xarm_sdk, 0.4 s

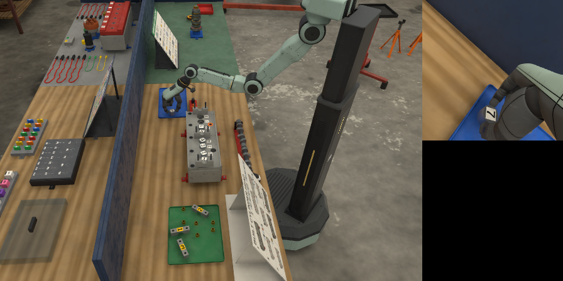R 668 343 33, 0 0 -100, 65 76 0, 19, tips 19 29 148, 20 83 150, 8 52 90, -13 48 80. Base. Camera -453 1496 1247, 44 -60 -67, -80 -60 2
arm.set_servo_cartesian([667.7, 343.2, 33.5, -179.9, -0.1, 139.2])
arm.set_gripper_position(143)
arm.move_thumb(19.5, 29.0, 148.3)
arm.move_index(20.1, 82.5, 150.1)
arm.move_middle(7.6, 52.4, 89.6)
arm.move_ring(-13.4, 48.5, 79.6)
base.move(0.0, 0.0, 0.0)

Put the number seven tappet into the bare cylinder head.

arm.set_servo_cartesian([667.9, 343.4, 38.0, -180.0, -0.1, 139.2])
arm.set_gripper_position(19)
arm.move_thumb(20.0, 36.9, 146.9)
arm.move_index(21.1, 71.7, 147.9)
arm.move_middle(7.9, 52.3, 89.1)
arm.move_ring(-13.4, 48.5, 78.2)
base.move(0.2, 0.0, 0.0)
